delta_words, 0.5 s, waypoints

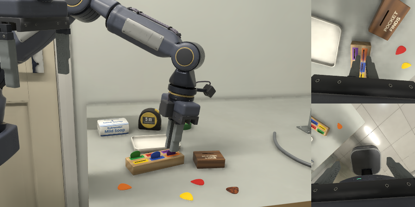R -195 112 527, 0 100 0, -39 0 -92, 110. L 49 327 713, -14 99 -7, 45 0 -89, 12. Camera 378, 1 29 96, 100 -2 0

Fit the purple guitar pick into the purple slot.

R right 0 tipaway 0 L left 1 down 6 tipaway 1 tipright 2 close 12
